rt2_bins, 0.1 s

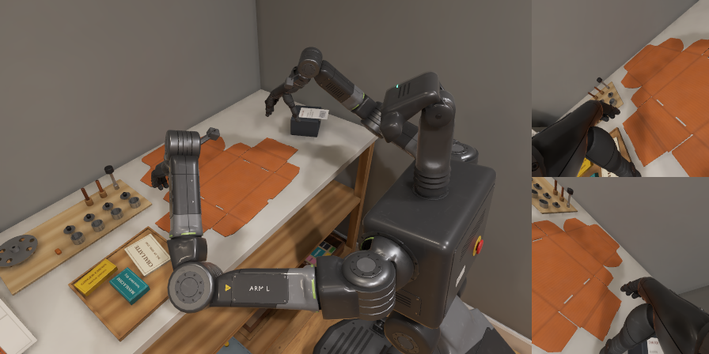R 625 -225 999, -7 -1 -100, 99 15 -7, 96, tips 15 -12 123, 21 106 124, 4 106 125, -13 107 122, -28 104 102. L 611 236 987, -6 -1 -100, -100 3 6, 96, tips 15 12 123, 21 -106 124, 4 -106 125, -13 -107 122, -28 -104 102. Base. Camera -68 613 1639, 53 -56 -64, -75 -66 -5

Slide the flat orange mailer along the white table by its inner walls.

0 128 128 128 128 128 128 0 128 128 128 128 128 128 128 128 128 128 128 128 128 128 128 129 123 129 128 129 128 0 128 128 128 128 128 128 128 128 128 128 128 128 128 128 128 128 128 128
